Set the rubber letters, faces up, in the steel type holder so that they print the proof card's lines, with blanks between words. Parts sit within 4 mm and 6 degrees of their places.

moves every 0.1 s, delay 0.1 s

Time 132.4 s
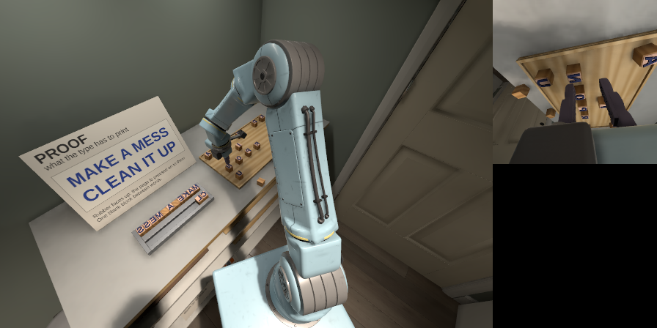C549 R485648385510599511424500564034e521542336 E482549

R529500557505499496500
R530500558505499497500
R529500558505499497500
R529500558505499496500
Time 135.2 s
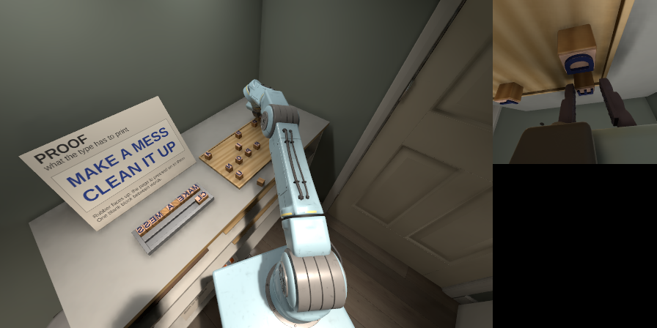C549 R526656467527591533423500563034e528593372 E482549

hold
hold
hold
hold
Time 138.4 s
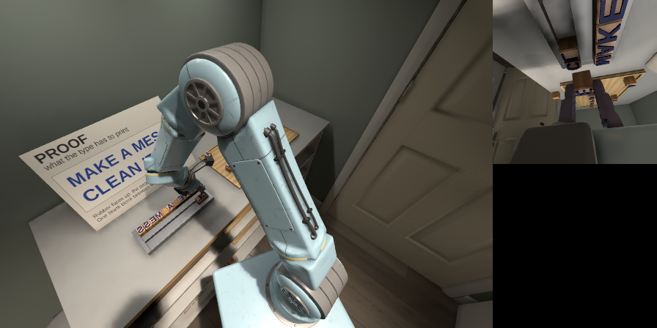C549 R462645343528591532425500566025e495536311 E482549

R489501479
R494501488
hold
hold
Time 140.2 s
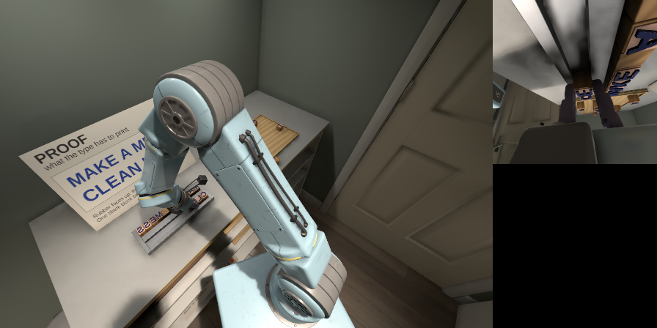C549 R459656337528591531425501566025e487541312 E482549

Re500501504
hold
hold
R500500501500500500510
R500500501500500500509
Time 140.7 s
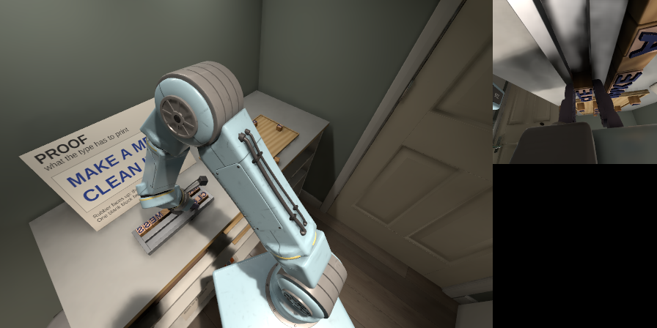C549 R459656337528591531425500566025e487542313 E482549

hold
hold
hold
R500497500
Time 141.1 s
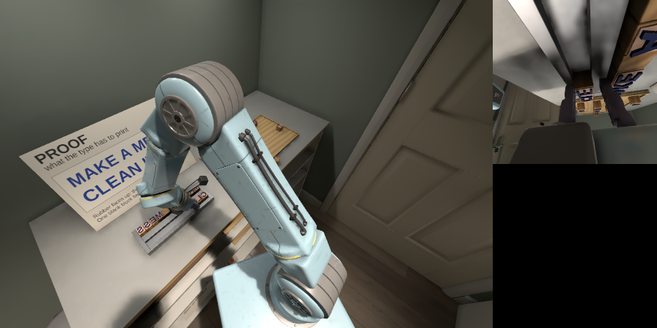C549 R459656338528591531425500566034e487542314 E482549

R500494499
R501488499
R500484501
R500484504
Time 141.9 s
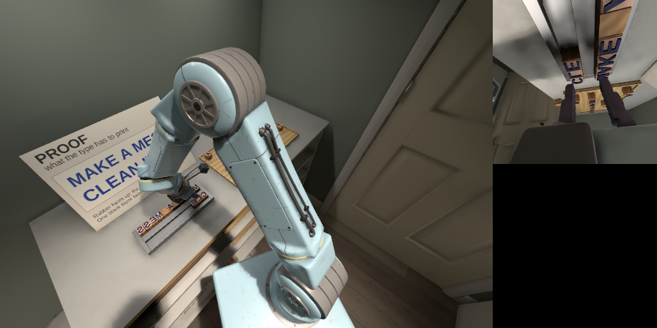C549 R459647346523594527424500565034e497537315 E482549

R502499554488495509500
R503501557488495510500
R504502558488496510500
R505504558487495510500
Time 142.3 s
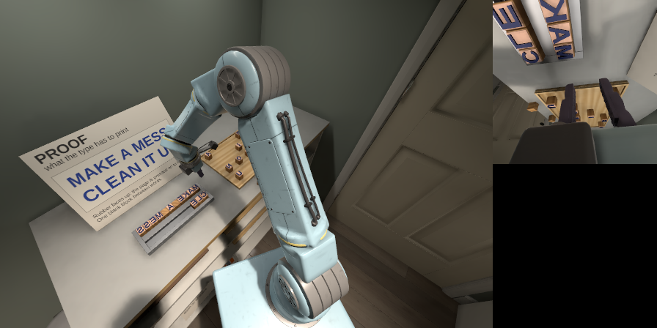C549 R461647371508599510419500559034e509543333 E482549

R506505556487495510500
R506504550487496509500
R505504541488496508500
R503503529493497505500
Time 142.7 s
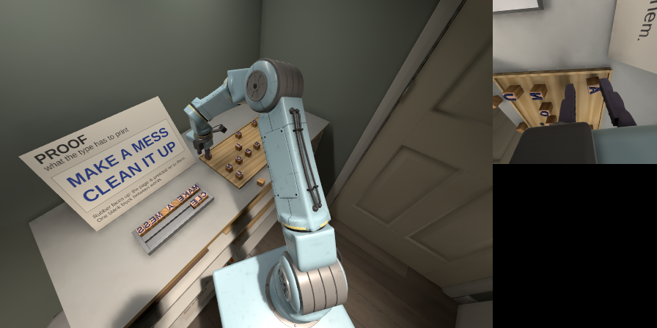C549 R463648393495599491415500553034e519557351 E482549

R503501518497499502500
R501500507
R501501503
hold
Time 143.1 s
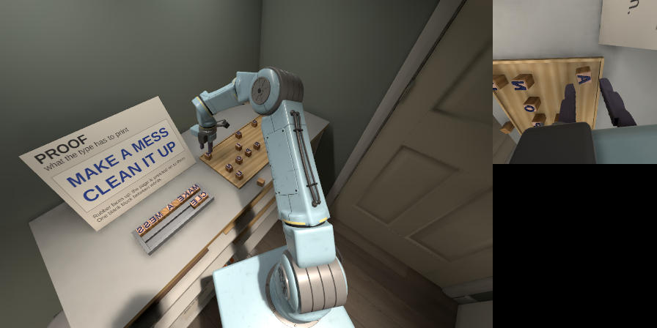C549 R464649397493599488415500552034e520560354 E482549

hold
hold
R500506500
R500513501
R500517501
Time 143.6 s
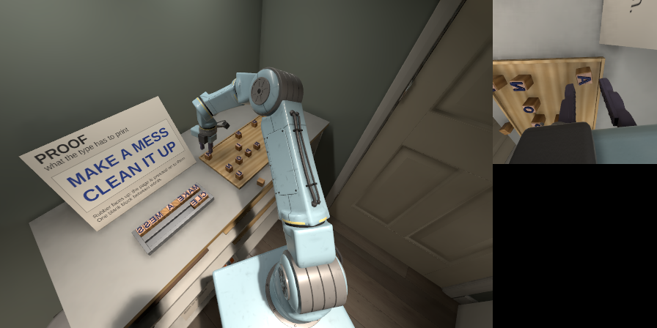C549 R464651398493599488415500552034e520562355 E482549

R500516500
R499512500500500501500
R498507501
R499504501
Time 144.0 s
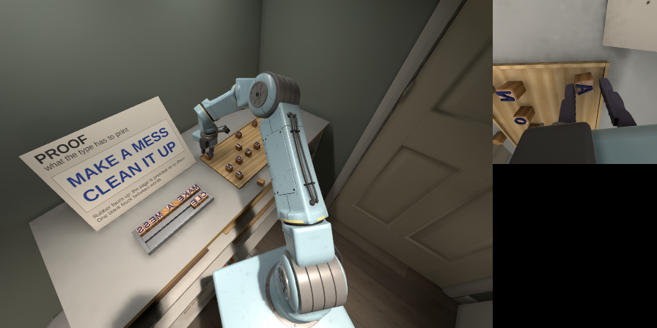C549 R464657398493599488415500552034e519564357 E482549

hold
hold
R500499500500500500466
hold
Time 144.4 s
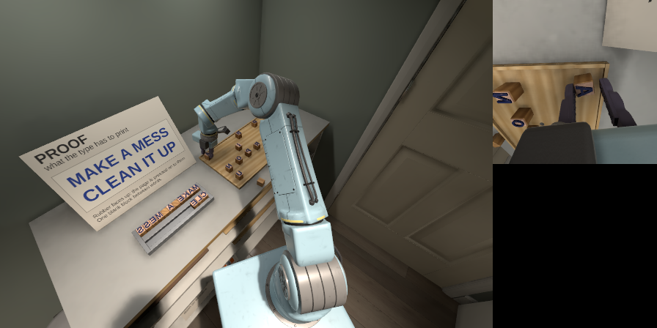C549 R464657398493599488415500552030e519565357 E482549

hold
hold
hold
hold
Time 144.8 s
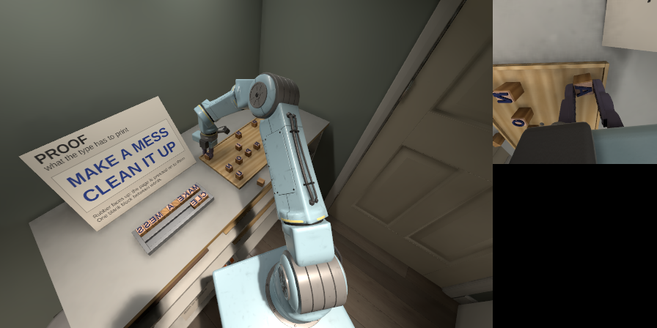C549 R464657398492599488415500552025e519565357 E482549

R500492500
R500483499
R499478496
R498479490
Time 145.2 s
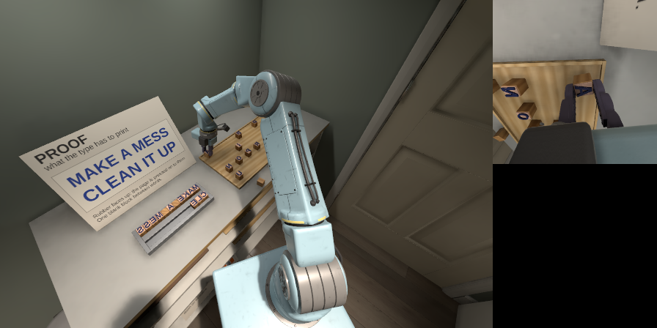C549 R464652398492599488415500552025e519563356 E482549

R497483477500502499500
R495486464500503499500
R493491450500504500500
R492495441500505500500
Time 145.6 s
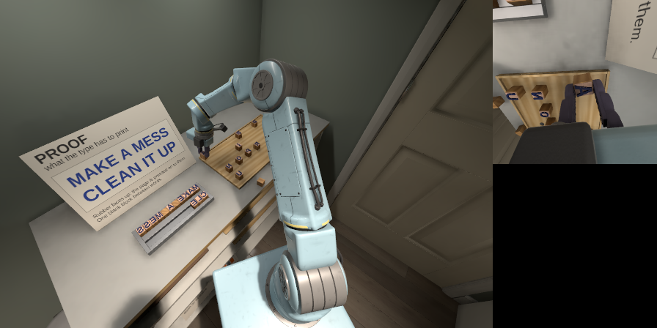C549 R461645382492599489417500556025e520551346 E482549

R491498437499505500500
R491500437499505500500
R491502438500504500500
R491502439500504500500
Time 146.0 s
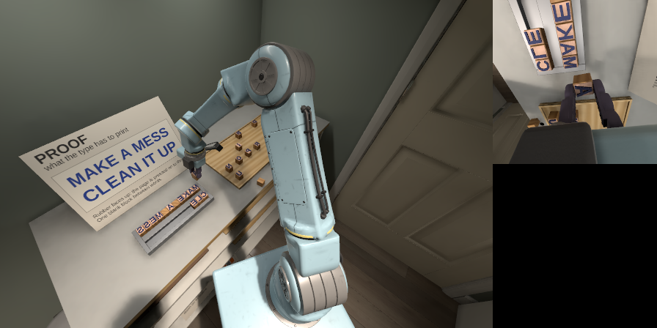C549 R457645355491599489421500562025e517541334 E482549

R492502445500505500500
R494502456500504500500
R496502468499502500500
R497501480499501500500
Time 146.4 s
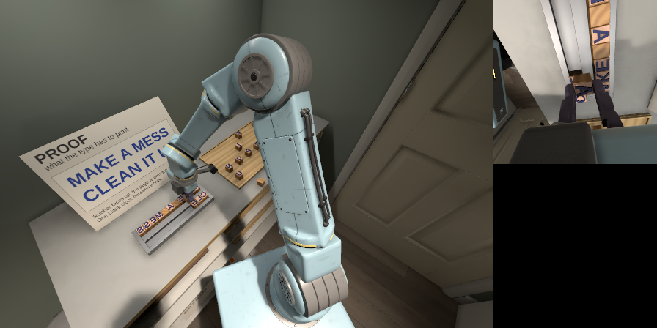C549 R455646336491599490425500566025e513537326 E482549

R499500491
hold
hold
hold
hold
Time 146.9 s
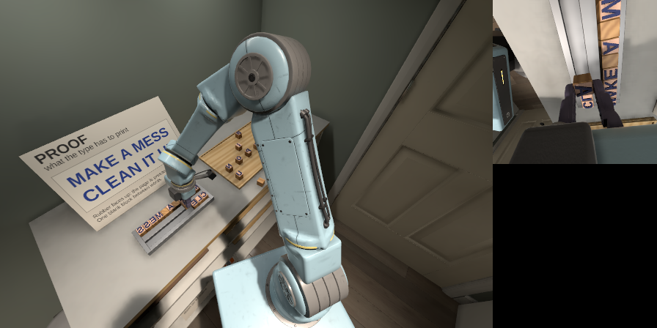C549 R454646332491599489425500566025e512536324 E482549

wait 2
R501505501
R501510501
R501514501
R500514500
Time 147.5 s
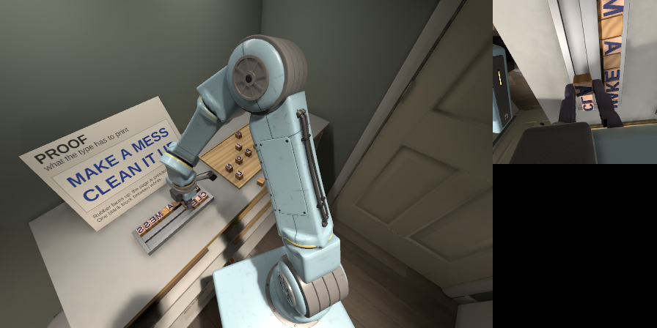C549 R455649333491599489425500566025e511537325 E482549

R500514500
R500512500
R502509501
R503507503
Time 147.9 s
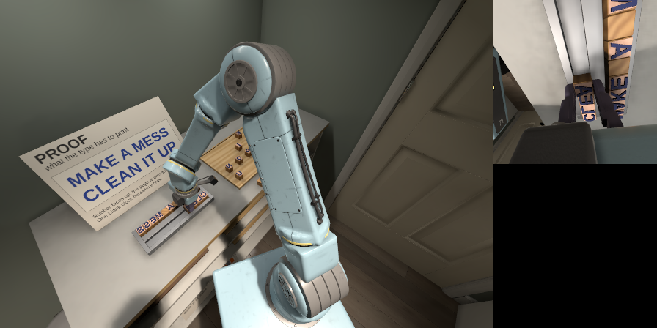C549 R455655333491599489425500566025e508540328 E482549

R502506502
R500504501
hold
R500501500
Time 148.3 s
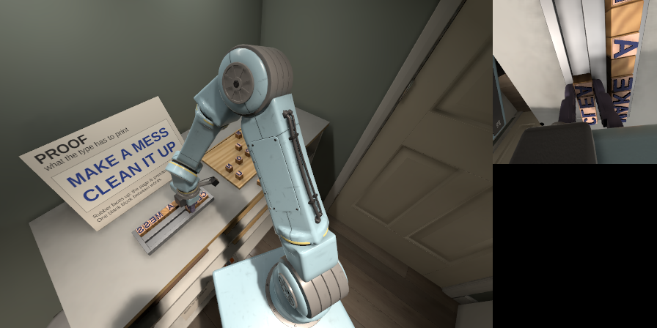C549 R455657333491599489425500566025e507541329 E482549

hold
hold
R500501500500500500510
R500501500500500500509
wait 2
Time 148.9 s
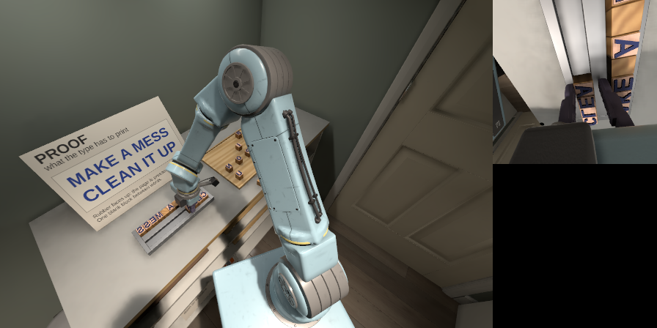C549 R455657333491599489425500566034e507541329 E482549

R500498500
R501496500
R501491500
R500486500
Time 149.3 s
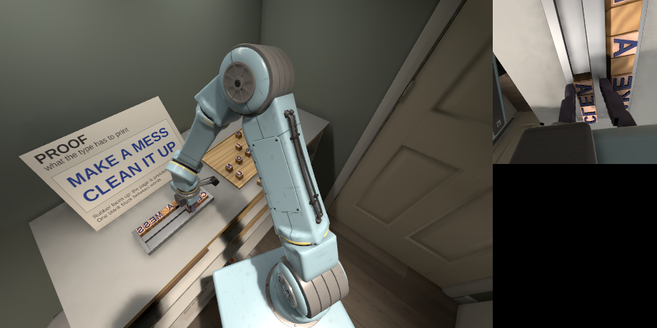C549 R456656333491599489425500566034e507541329 E482549

R501484501
R503486504
R508489512501500499500
R514493521502500498500
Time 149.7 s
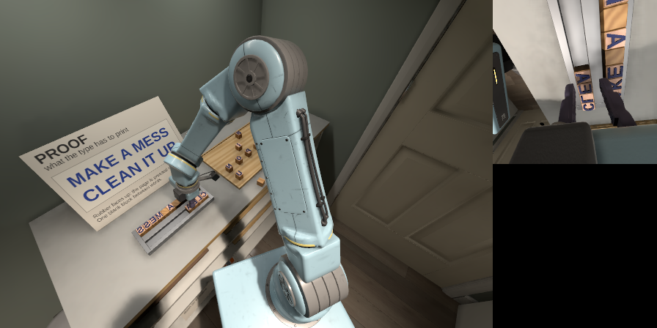C549 R457649336491599490425500566034e513537326 E482549

R521495531502500498500
R528497540502500498500
R530499544503500498500
R531501546503500497500
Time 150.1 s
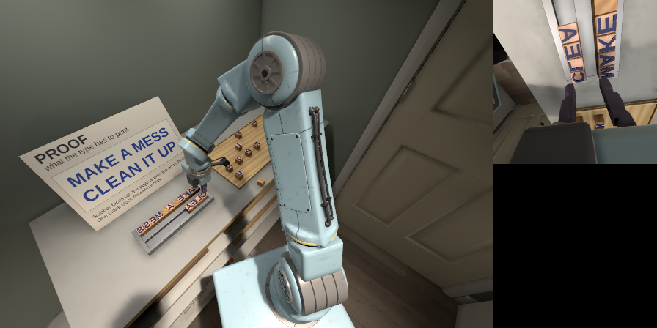C549 R467648349494600493425500566034e518537328 E482549

R531502545503499497500
R531504545503499497500
R529504542503500498500
R525503537503500498500
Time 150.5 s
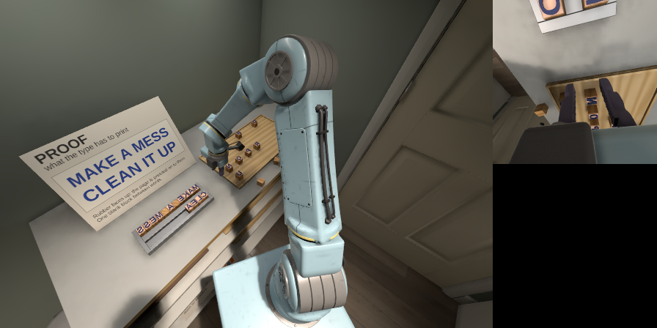C549 R482649371498600498425500566034e526540335 E482549

R519502528502500498500
R512502518
R507501510
R503499504501500500500
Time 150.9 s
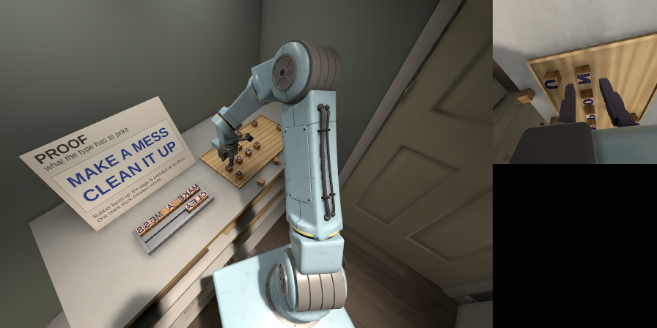C549 R488650380500600499425500566034e529542338 E482549

hold
hold
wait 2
R500506499
R500512498
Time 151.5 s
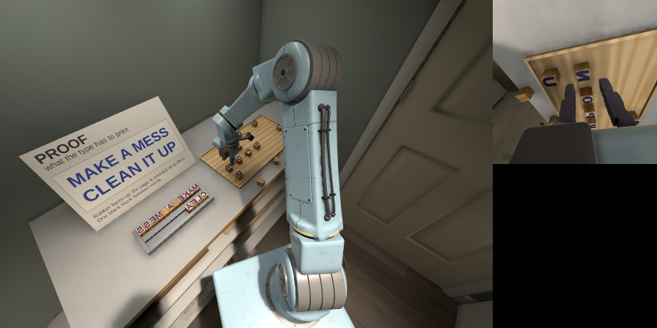C549 R488649380500600500425500566034e529542338 E482549

R499516498
R499516499
R499513501
R499508501
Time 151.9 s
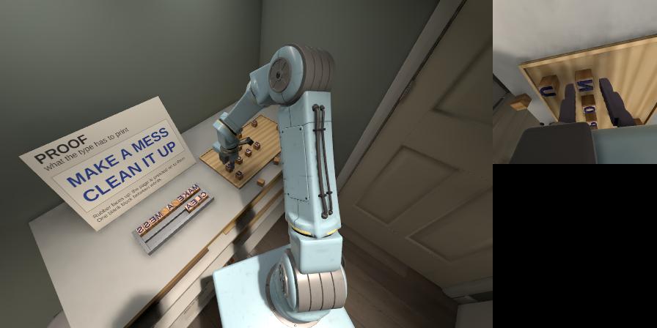C549 R488656380500600500425500566034e527546342 E482549

R499503501
hold
hold
R500500500500500500466
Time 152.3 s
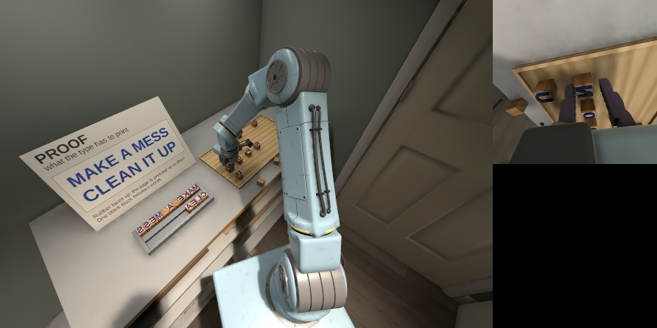C549 R487658380500600500425500566034e527546343 E482549

hold
hold
hold
hold
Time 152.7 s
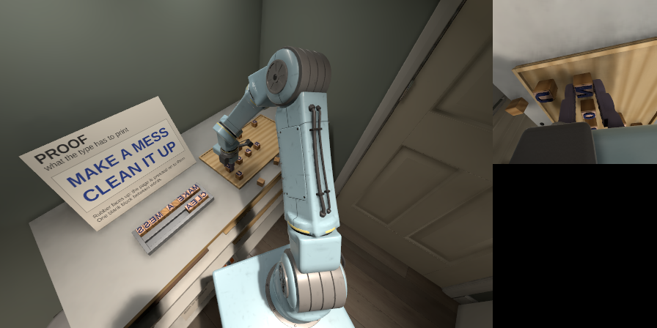C549 R487658380500600500425500566025e527546343 E482549

hold
R500491500
R500483500
R498478497
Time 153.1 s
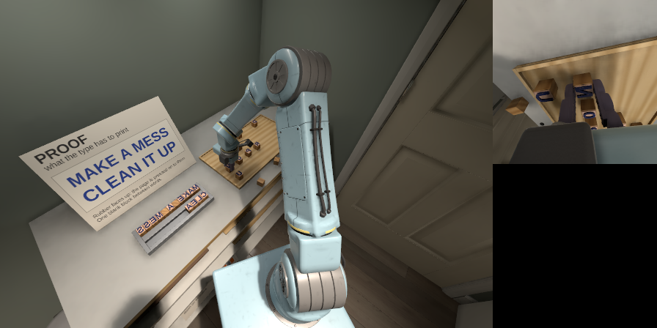C549 R487655380500600500425500566025e528544341 E482549

R494480493
R487483482
R479487471
R472492460
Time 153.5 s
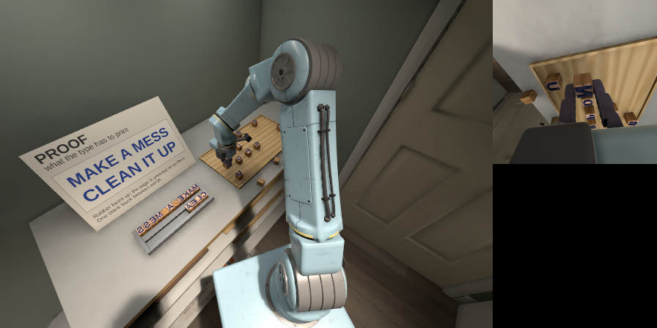C549 R484648376500600500425500566025e527541336 E482549

R468496455
R465498451
R465500450
R465502451
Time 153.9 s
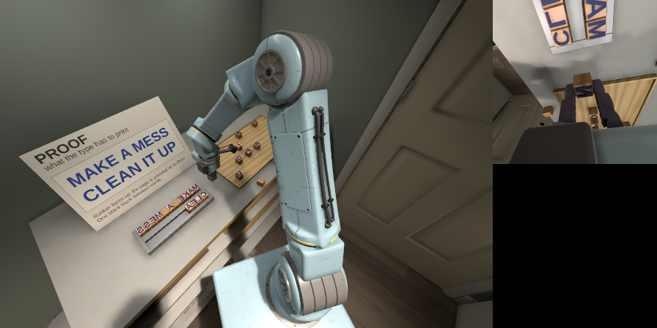C549 R471645357500600500425500566025e519536327 E482549

R467503452
R470503457500501500500
R475502464
R483501476
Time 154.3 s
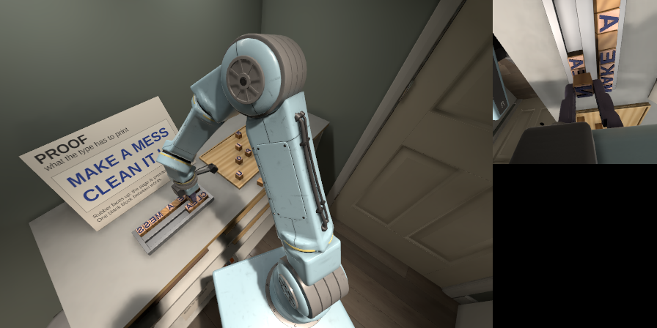C549 R455647334500600500425500566025e506535319 E482549

R489500485
R495500493
hold
R500500500
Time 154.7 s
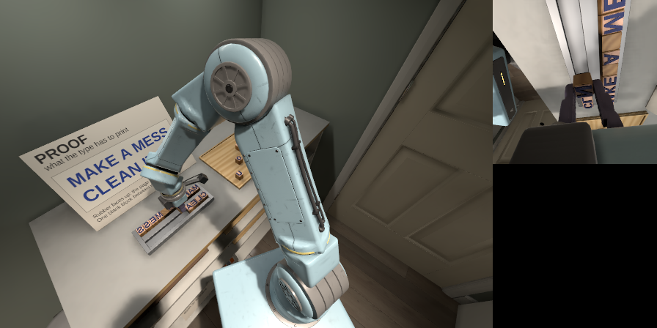C549 R451647328500600500425500566025e504535317 E482549

hold
hold
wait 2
R501505501
R501510501
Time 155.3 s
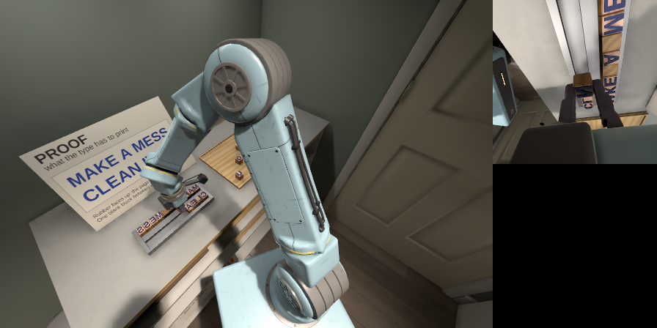C549 R451647328500600500425500566025e503536318 E482549

R501513501
R501514500
R500513500
R500512499
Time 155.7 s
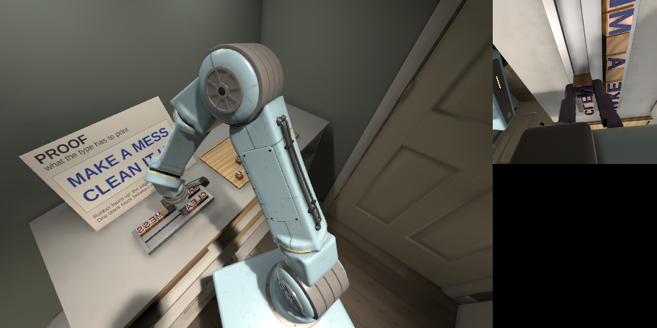C549 R451653329500600500425500566025e500538320 E482549

R501510501
R503508503
R502505502
R501504501
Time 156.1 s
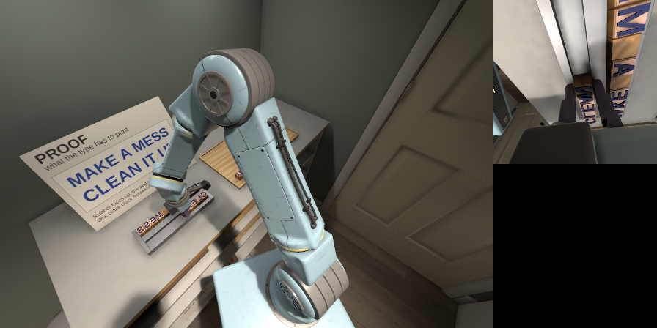C549 R452656329500600500425500566025e499540321 E482549

R500502500500500499500
hold
hold
R500501501500500500510
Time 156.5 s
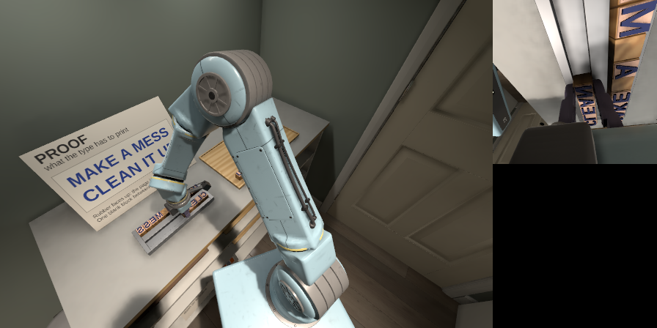C549 R452657329500600500425500566025e498540322 E482549

R500501501500500500509
hold
R500500500
R500499500
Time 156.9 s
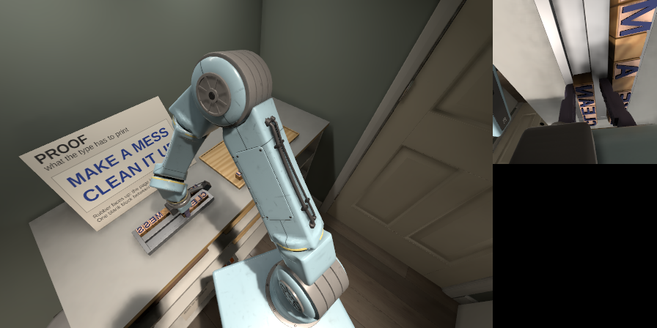C549 R452658329500600500425500566034e498540322 E482549

R500497499
R501494499
R501488499
R501484500
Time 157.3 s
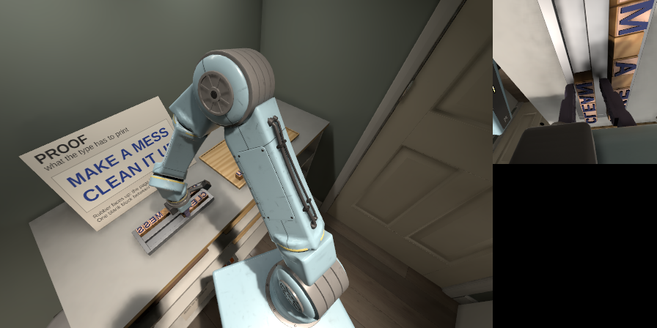C549 R452655329500600500425500566034e500539320 E482549

R503486502
R508489505
R520492510500499500500
R532494516500498500500
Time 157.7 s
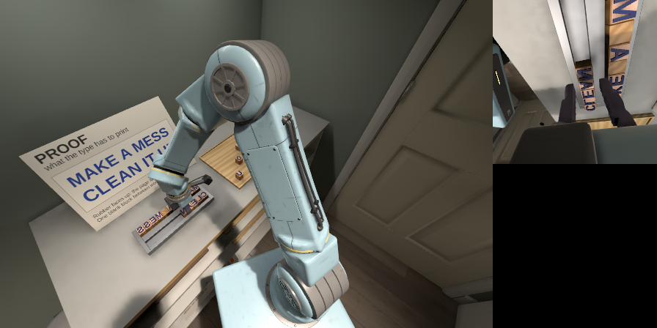C549 R455650331500600500425500566034e504536319 E482549

R543497522500497500500
R550498527500497500500
R554499528500497500500
R554500528500497500500
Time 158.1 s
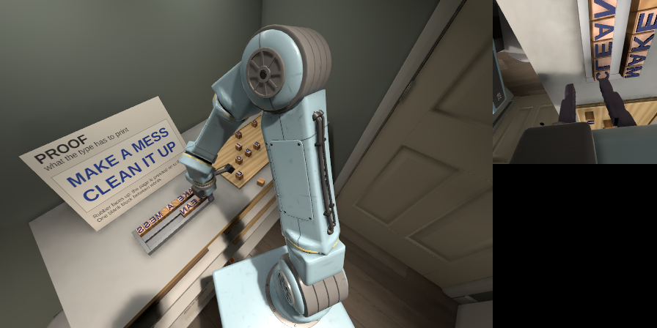C549 R474648341500600500422500563034e516533320 E482549

R554501528500497500500
R554501528500497500500
R553502527500497500500
R553504528500497500500
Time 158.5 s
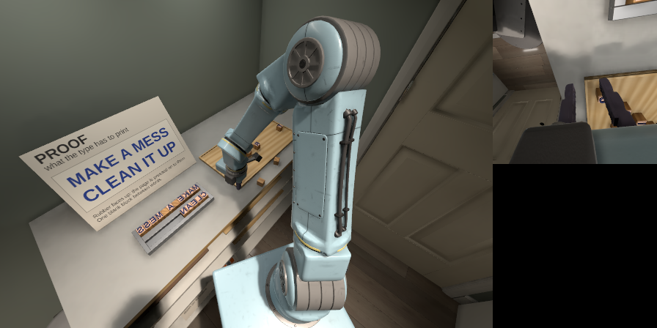C549 R498649353500600500419500559034e531531322 E482549

R547504525500497500500
R539503521500497500500
R528502514
R518502509500499499500
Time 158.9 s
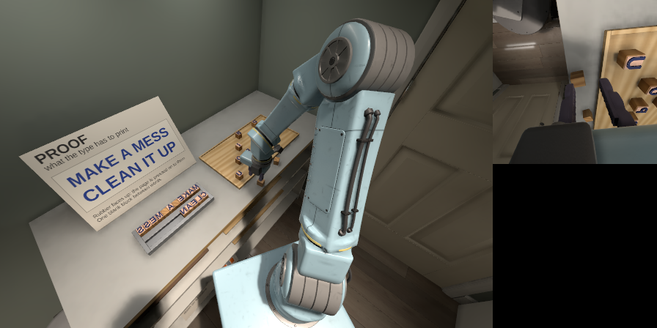C549 R519650364499600500417500555034e546533325 E482549

R507500504
hold
R500500500
hold
hold
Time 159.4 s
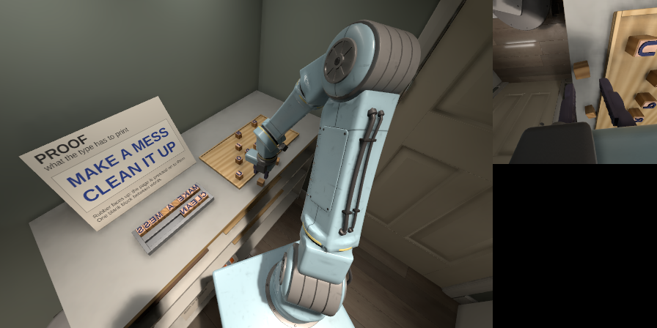C549 R521650365500600500416500555034e547533325 E482549

hold
R500508498500499500500
R501515497500498500500
R501517499
R500516500
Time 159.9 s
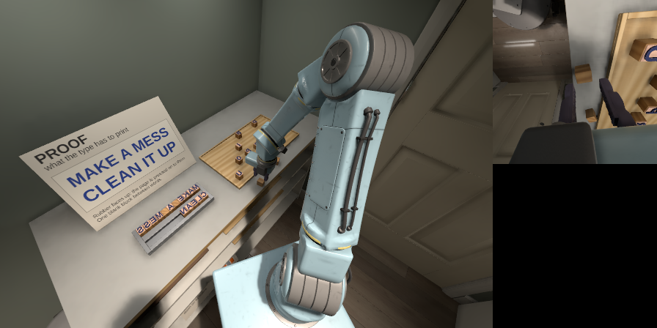C549 R521655364500600500416500554034e546536329 E482549

R499513500
R499507501
R499503501
hold
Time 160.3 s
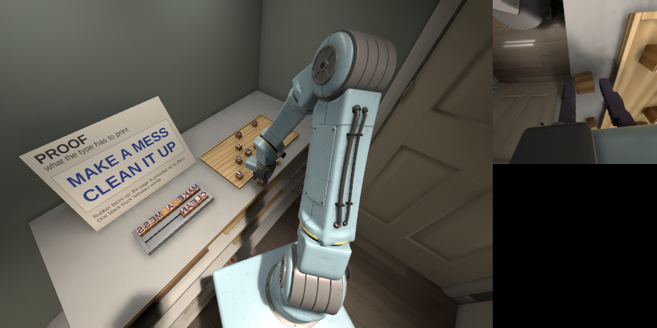C549 R520659364500600500416500554034e545538333 E482549

hold
R500500500500500500466
hold
hold
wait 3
